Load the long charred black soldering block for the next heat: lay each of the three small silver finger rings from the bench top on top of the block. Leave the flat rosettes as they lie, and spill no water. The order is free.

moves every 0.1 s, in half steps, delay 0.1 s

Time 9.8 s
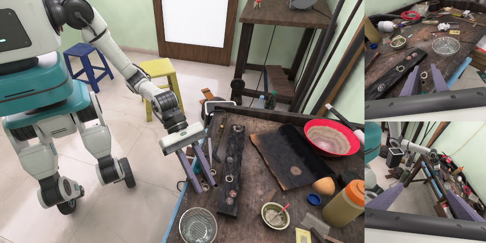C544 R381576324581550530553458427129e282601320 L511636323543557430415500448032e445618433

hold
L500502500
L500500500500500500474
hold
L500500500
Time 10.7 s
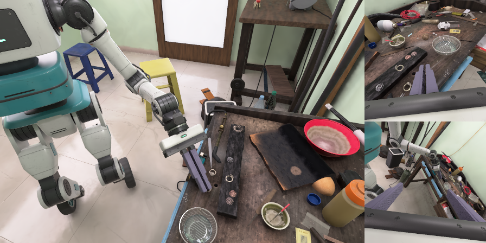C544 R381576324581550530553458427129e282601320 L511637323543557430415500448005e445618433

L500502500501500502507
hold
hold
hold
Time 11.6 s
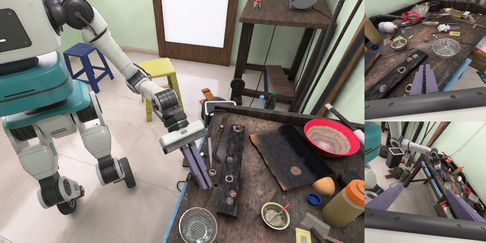C544 R381576324581550530553458427129e282601320 L512630325543558430415500448005e448617433

L543456559
L554466571e523478549
L560480577
L560496577
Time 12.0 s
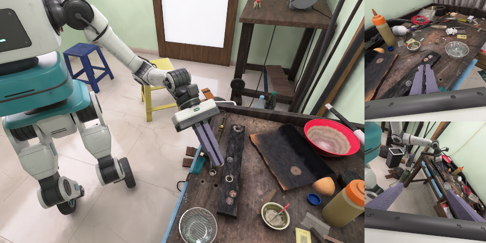C544 R381576324581550530553457427129e282601320 L521623337542558430414500448005e452613440

L551508570
L542516557
L533520542
L521520528
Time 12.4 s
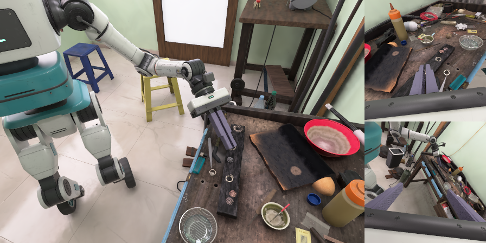C544 R381576324581550530553458427129e282601320 L532625352542558430414500448005e454609451

L509512513
hold
L500500500
L500500500
L500502500
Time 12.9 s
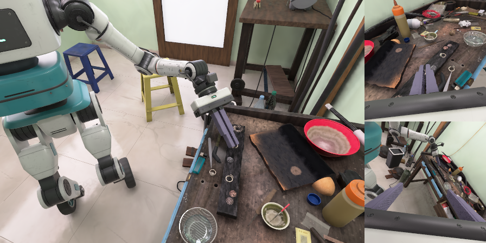C544 R381576324581550530553458427129e282601320 L534627354542558430415500448005e454608453

L503516496
L504528494
L502522495499500498500
L499512498499500498519
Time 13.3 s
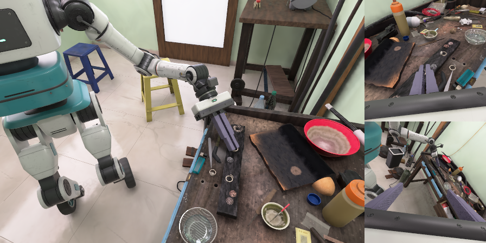C544 R381576324581550530553458427129e282601320 L534631353542558430415500448005e453609452

hold
L500502500
hold
hold
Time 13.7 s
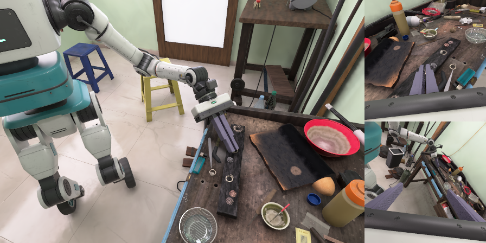C544 R381576324581550530553458427129e282601320 L534632353543557430415500448013e452609452

hold
hold
hold
hold
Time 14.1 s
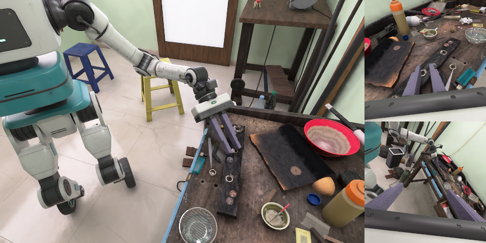C544 R381576324581550530553458427129e282601320 L534632353543557430415500448024e452609452

hold
L500484500
L496470497500500500503
L480470483500498500500
L462476465501494502500
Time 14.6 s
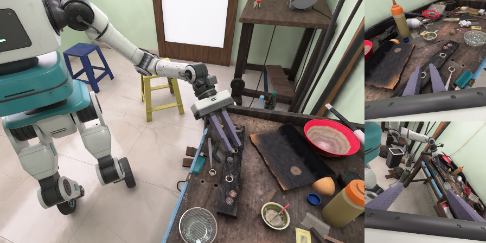C544 R381576324581550530553458427129e282601320 L533628353543557430415500448024e453609452

L449488452501492502500
L444500448500492500500
L447512453500494500500
L456516462500494500500
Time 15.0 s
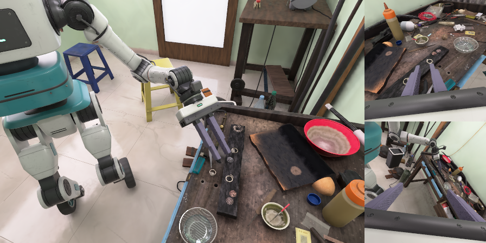C544 R381576324581550530553458427129e282601320 L521627341547558433418500443027e449614444

L469520473
L480520483500498500500
L491514491
hold
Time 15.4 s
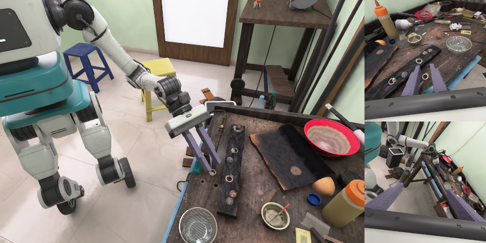C544 R381576324581550530553457427129e282601320 L516630337548558434419500441027e445617441

L500500500
hold
L500502500
L501516497
L503530492
L503530492
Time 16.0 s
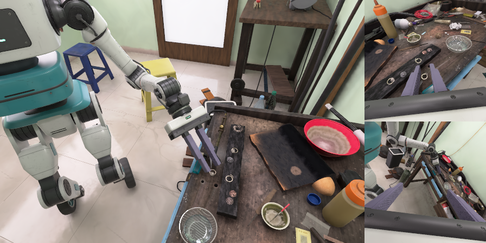C544 R381576324581550530553458427129e282601320 L516632337548558434419500441027e444617440

L501522493
L500512496
L502506499
hold
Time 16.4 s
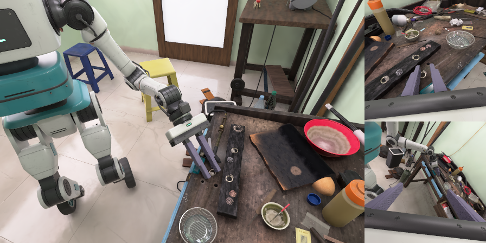C544 R381576324581550530553458427129e282601320 L516637335548558434419500441027e443618439

hold
L500500500500500500479
hold
hold
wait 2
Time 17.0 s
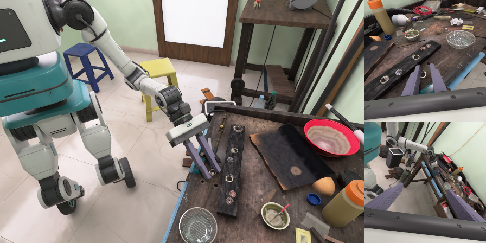C544 R381576324581550530553458427129e282601320 L517637335548558434419500441026e443618439

hold
hold
L500500500500500500497
hold
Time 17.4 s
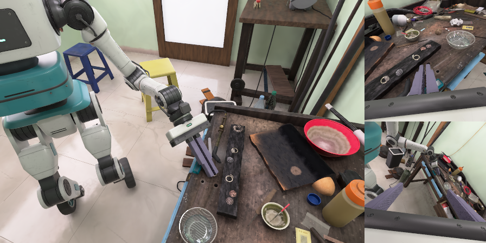C544 R381576324581550530553457427129e282601320 L517637335548557434419500441006e443618439

hold
L500484500501500502506
L502464504
L514450518500500500500
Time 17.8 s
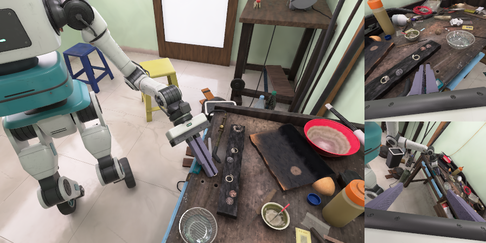C544 R381576324581550530553458427129e282601320 L516636335548558434419500441005e443618439

L525448536e522486520
L538456557
L547466570
L553482578
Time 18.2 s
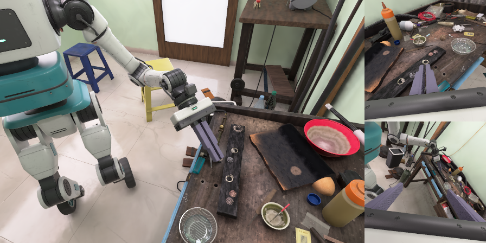C544 R381576324581550530553458427129e282601320 L522625343548558434419500441005e448615444

L553496578
L548508568
L540516556
L530520541
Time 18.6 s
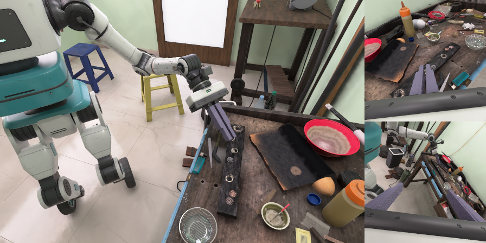C544 R381576324581550530553457427129e282601320 L532624359548558434419499441005e451609454

L518518527
L507512514
hold
hold
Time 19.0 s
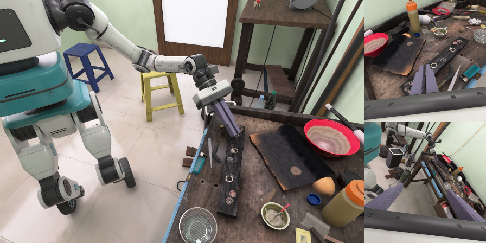C544 R381576324581550530553458427129e282601320 L537627366548558434419500441005e450608458

hold
L502500499499500498500
L502502499
L503516496
L504528494
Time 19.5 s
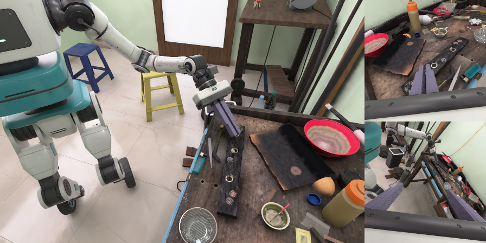C544 R381576324581550530553458427129e282601320 L537627366548557434419500441005e449609458

L502522495
L499512498500500500519
hold
L501502502
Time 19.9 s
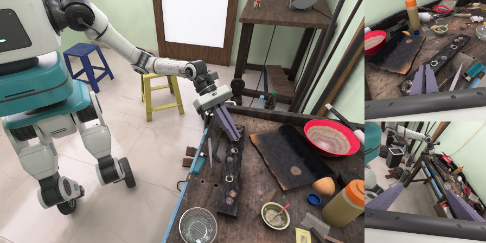C544 R381576324581550530553458427129e282601320 L538632365548557434419500441005e449609457

hold
L500500500
hold
hold
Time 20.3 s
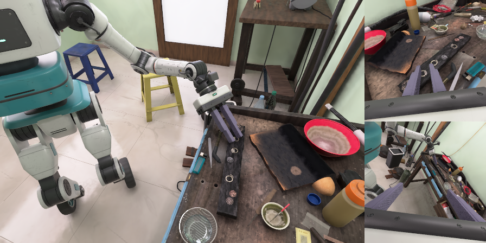C544 R381576324581550530553458427129e282601320 L538632365548557434419500441024e449609457

hold
L500482500
L500464500
L497448504
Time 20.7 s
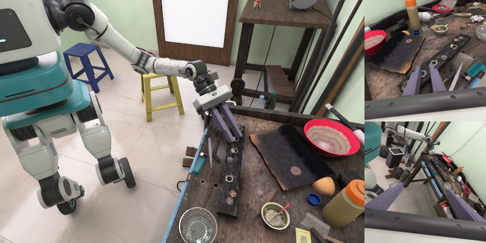C544 R381576324581550530553458427129e282601320 L538629365548557434419500441024e450609457

L494438510500500500540
L488434520500500500540
L481432528500500500540
L476440532501500502539
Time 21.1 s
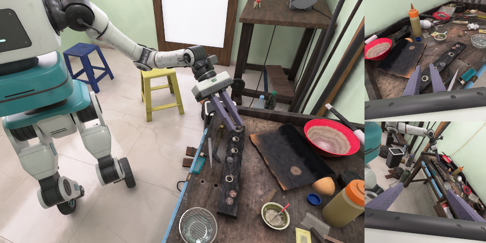C544 R381576324581550530553458427129e282601320 L536617367549557434419500441031e451606459

L474450533
L480462531
L483474524
L490488512
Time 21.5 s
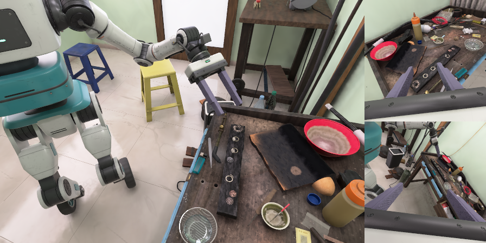C544 R381576324581550530553458427129e282601320 L531606375548558434419500441070e451604464

L497498504
hold
hold
hold
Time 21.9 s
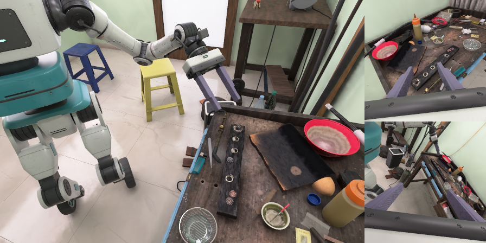C544 R381576324581550530553458427129e282601320 L529604376548558434419500441070e450604465

hold
hold
hold
hold
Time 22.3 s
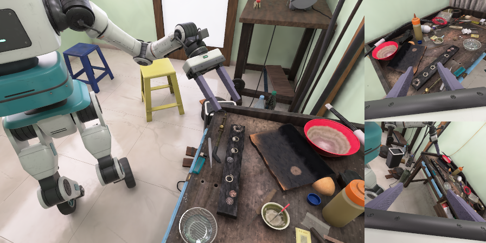C544 R381576324581550530553458427129e282601320 L529604376548558434419500441070e450604465

hold
hold
hold
hold
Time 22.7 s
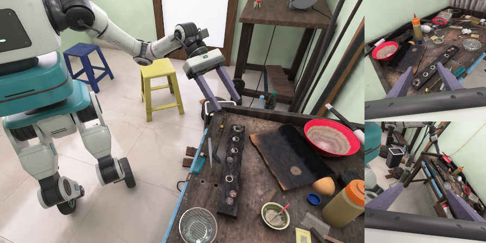C544 R381576324581550530553458427129e282601320 L529604376548558434419500441070e450604465

done
